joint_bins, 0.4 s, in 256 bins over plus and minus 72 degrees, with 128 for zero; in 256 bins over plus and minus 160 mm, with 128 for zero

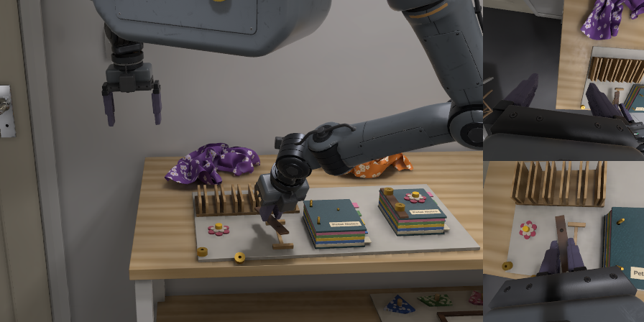R joints 33 24 -97 95 -3 -45 -122, 326 56 72, 37 42 -83, 74 -67 -1, 19. L joints 24 80 -50 121 -67 -22 -31, 318 397 227, 7 -2 -100, 46 -89 5, 94. Torso joints 774. Base. Camera -886 -515 731, 82 43 -38, 47 -88 1

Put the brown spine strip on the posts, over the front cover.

130 139 134 137 133 123 135 0 128 128 128 128 128 128 128 255 128 128 128 128
